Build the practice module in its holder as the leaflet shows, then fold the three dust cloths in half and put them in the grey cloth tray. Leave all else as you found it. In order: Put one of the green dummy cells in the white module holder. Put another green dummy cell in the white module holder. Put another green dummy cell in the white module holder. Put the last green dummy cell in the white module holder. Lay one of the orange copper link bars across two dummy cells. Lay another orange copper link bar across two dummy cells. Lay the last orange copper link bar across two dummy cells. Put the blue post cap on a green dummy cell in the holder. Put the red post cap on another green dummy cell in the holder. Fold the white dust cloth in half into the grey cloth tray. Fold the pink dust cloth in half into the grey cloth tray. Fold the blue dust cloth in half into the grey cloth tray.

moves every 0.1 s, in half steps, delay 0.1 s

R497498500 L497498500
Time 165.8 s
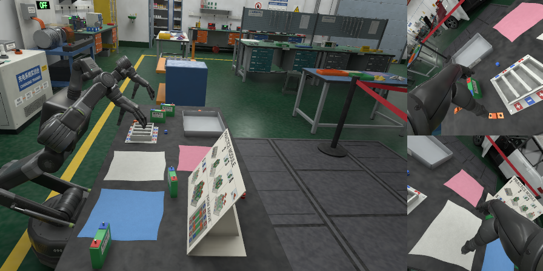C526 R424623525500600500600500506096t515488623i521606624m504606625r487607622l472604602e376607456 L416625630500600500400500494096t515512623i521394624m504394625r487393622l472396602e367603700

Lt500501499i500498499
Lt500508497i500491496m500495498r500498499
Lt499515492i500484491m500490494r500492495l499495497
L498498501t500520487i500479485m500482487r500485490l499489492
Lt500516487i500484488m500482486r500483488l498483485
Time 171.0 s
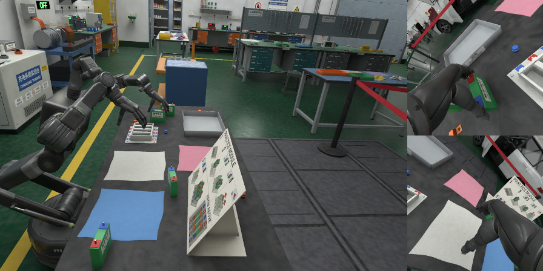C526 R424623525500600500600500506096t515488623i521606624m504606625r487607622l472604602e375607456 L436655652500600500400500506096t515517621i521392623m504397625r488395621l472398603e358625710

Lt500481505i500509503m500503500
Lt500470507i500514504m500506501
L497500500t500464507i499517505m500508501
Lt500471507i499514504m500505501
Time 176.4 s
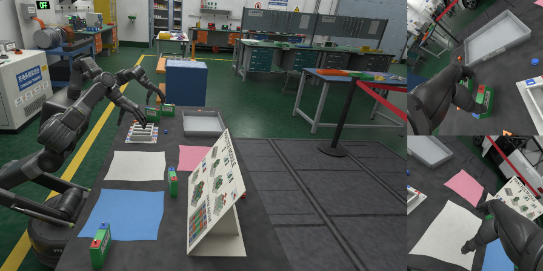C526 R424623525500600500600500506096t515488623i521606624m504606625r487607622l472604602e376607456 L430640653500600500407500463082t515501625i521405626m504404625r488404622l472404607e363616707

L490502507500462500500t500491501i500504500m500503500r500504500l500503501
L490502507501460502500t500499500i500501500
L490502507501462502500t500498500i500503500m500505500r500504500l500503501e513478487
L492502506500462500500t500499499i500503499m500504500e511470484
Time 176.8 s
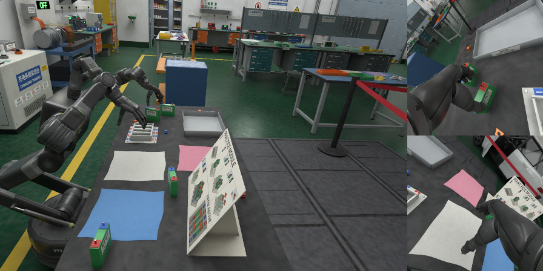C526 R424623525500600500600500506096t515488623i521606624m504606625r487607622l472604602e376607456 L429641655500600500419500441075t515497625i521407626m504407625r488408621l472407608e366614704

L490502507500462500500i500503500m500505500r500504500l500503501e505466486
L492502509500460500500t500497500i500504500e508464481
L492502509500462500500t500495500i500504500r500504500l500504501e507466482
L492502509500462500500t500486500i500508500m500504500e505464481
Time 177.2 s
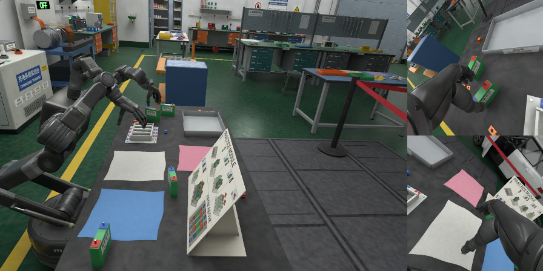C526 R424623525500600500600500506096t515488623i521606624m504606625r487607622l472604602e375607456 L428642656500600500437500422067t515494624i521411626m504413625r488413621l472411609e368608702

L490502507500462500500t500497500i500502500m500504500r500503500l500503500e505466481
L490500507500464500500t500498500i500502500m500502500e505468481
L492500506500470500500t500503500i500502500m499502500r500502500l500502500e504470482
L494500505500476500500e503478485
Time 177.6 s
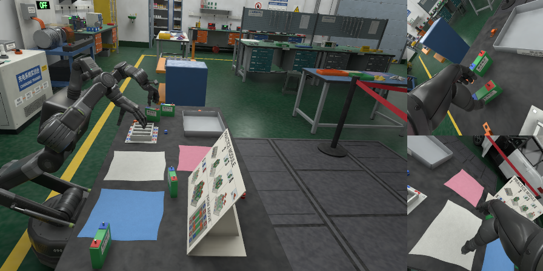C526 R424623525500600500600500506096t515488623i521606624m504606625r487607622l472604602e376607456 L426643658500600500458500409057t515488625i521416625m504416625r488416621l472414609e368601698

L495500504500484500500
L497500502501490502500m500501500
hold
L497498500500500500500
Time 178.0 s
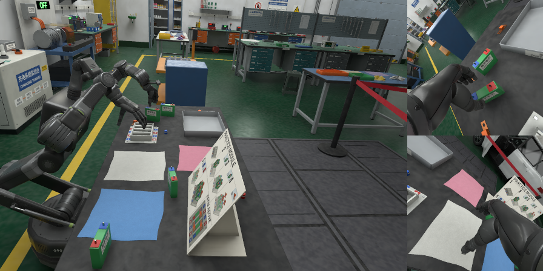C526 R424623525500600500600500506096t515488623i521606624m504606625r487607622l472604602e376608456 L426643658500600500467500406056t515489625i521418626m504417625r488417621l472415609e369599696

hold
hold
L498512501t500498500i500501500m500501500r500502500l500501500e498492497
L499526498t500492500i500504500m500502500r500504500l500503500e496490498
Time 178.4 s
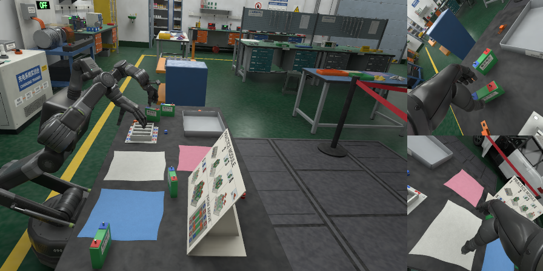C526 R424623525500600500600500506096t515488623i521606624m504606625r487607622l472604602e376607456 L426643658500600500467500406056t515489625i521418626m504418625r488417621l472415609e369599696

L497536500t500499500i500501500m500501500e499496498
L497536500t500492499i500505499m500503499r499503500l500503500
L498538501500502500500t500499500i500502500m500502500
L498534501t500495499i500503500
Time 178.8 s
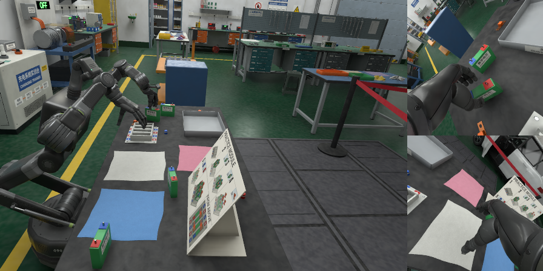C526 R424623525500600500600500506096t515488623i521606624m504606625r487607622l472604602e376607456 L426650658500600500467500406046t515482624i521422625m504420625r487421621l472419609e369598696

L497522500t500502500i500500501m500502500r500501500
Lm500502500
hold
hold
